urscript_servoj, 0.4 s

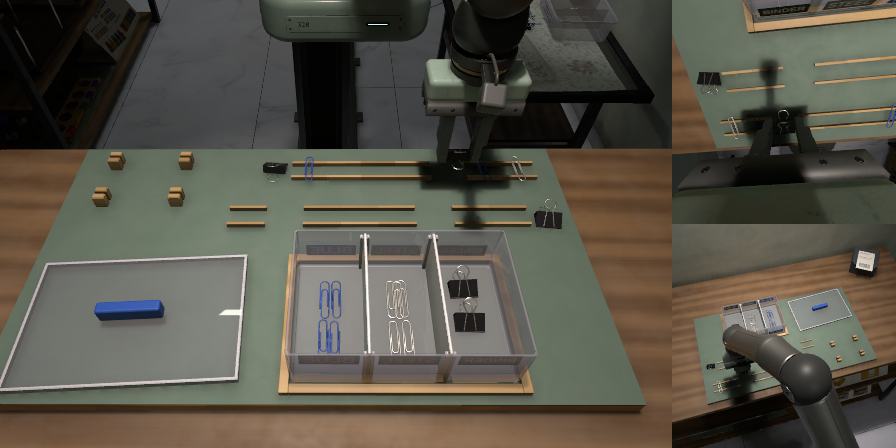R joints -20 36 3 99 -2 45 24, 536 197 83, 0 0 -100, 0 -100 0, 31. Torso joints 518. Camera 1021 41 519, -64 0 -77, 0 100 0
servoj([-0.3449, 0.6250, 0.0450, 1.7330, -0.0400, 0.7846, 0.4119])
rq_move(183)
set_torso([0.518])

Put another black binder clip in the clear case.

servoj([-0.2968, 0.7574, 0.0363, 1.3904, -0.0449, 0.9487, 0.3497])
rq_move(252)
